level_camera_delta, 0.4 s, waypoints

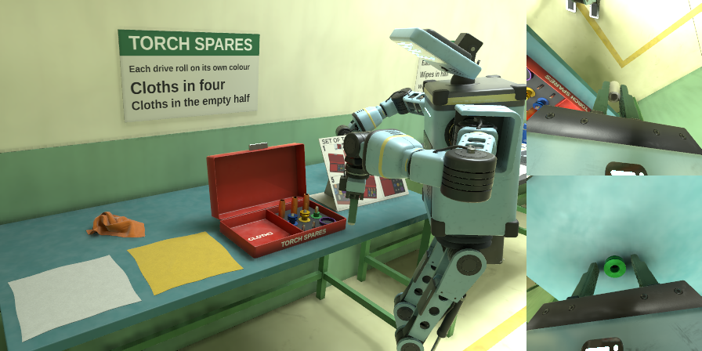R 396 652 1957, -2 100 1, -94 -1 -34, 58. L 268 482 1074, -1 100 -1, -26 -1 -97, 18. Base. Camera 665, 1 32 95, 100 -4 0

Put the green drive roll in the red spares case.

R500499500500500500460 L500500500500500500495 B500500500
